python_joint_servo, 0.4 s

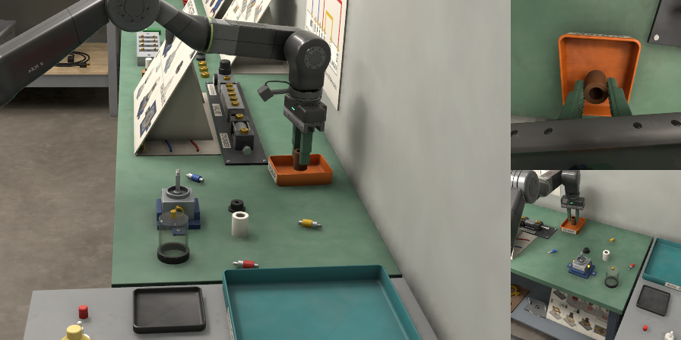R joints -10 72 27 0 81 0, 803 64 50, 0 -1 -100, -18 98 -1, 28. Torso joints 466. Base. Camera 395 -1542 752, 17 90 -41, 98 -17 4
arm.servo_j([-0.174, 1.251, 0.471, -0.005, 1.420, -0.001])
arm.gripper.move(0.028)
torso.move(0.466)
base.move(0.000, 0.000, 0.000)

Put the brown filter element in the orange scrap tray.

arm.servo_j([-0.172, 1.267, 0.482, 0.003, 1.392, -0.005])
arm.gripper.move(0.000)
